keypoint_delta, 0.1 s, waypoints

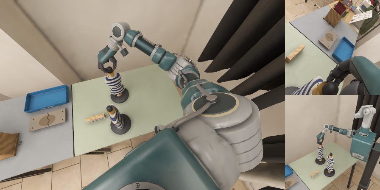R -187 525 432, 0 100 1, -93 1 -37, 30, tips 15 24 124, 24 69 125, 6 70 125, -10 41 61, -22 40 56. Base. Head -34 63. Camera 853, 0 89 45, 100 0 0

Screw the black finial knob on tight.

R501499501485501507510500488t500503500i499498500m501500500r500499505l501499504 B500499500 E504499
